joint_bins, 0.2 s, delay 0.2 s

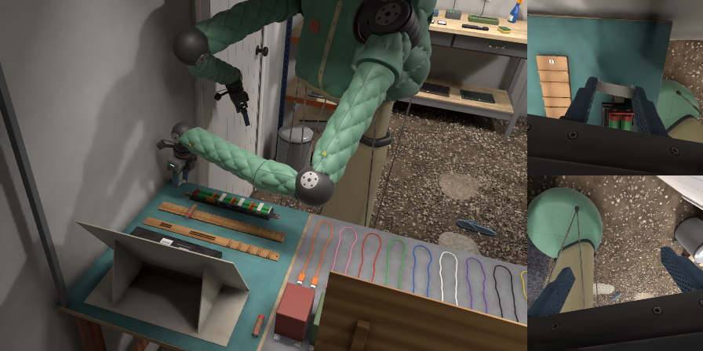R joints 83 -17 146 139 -50 -50 -121, 227 -396 86, -29 0 -96, -18 -98 5, 110. L joints 45 20 -75 97 46 -83 9, 665 -91 60, 7 -12 -99, -88 -48 0, 45. Torso joints 917. Base. Camera 1153 1151 1004, -47 -68 -57, -84 53 6

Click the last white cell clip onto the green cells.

128 128 128 128 127 128 128 255 123 136 127 139 124 128 142 82 128 128 128 128
